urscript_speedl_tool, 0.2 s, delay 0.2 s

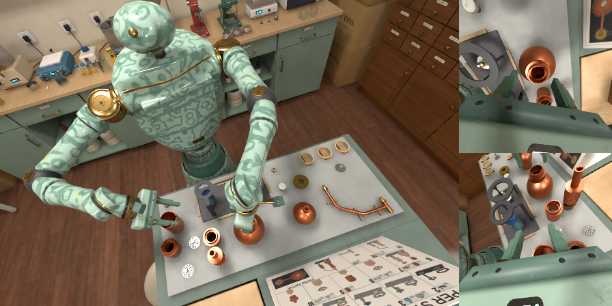R -263 640 207, 72 69 5, 1 7 -100, 50. L -25 657 188, 0 100 -1, -22 -1 -98, 68. Base. Camera 804, -11 83 55, 99 13 0

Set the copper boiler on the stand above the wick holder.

speedl(in_tool([0.000, 0.000, 0.000, 0.00, 0.00, 0.00]), a=5) # right
rq_move(139) # right
speedl(in_tool([-0.011, 0.021, 0.071, 0.03, 0.00, 0.07]), a=5) # left
rq_move(97) # left
set_base([0.000, 0.000, 0.00])
